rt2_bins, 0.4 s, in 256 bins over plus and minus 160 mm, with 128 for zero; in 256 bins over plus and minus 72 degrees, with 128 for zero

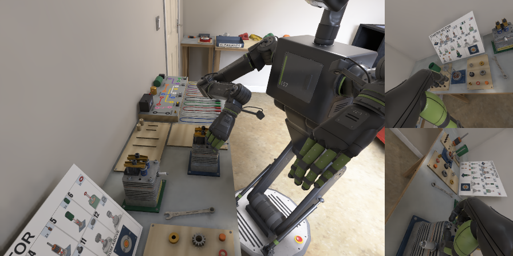R 410 -23 114, 26 -22 -94, 71 71 2, 10, tips 17 29 106, 17 65 108, 6 43 74, -10 40 66, -21 39 60. L 405 345 339, 0 0 -100, -100 0 0, 96, tips 15 12 123, 21 -106 124, 4 -106 125, -13 -107 122, -28 -104 102. Base. Camera 780 530 652, -36 -74 -56, -90 43 2

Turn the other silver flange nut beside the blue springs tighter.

0 128 127 164 128 127 131 228 128 128 128 128 128 128 128 128 128 128 128 128 128 128 128 128 128 128 128 128 128 0 128 128 128 128 128 128 128 128 128 128 128 128 128 128 128 128 128 128
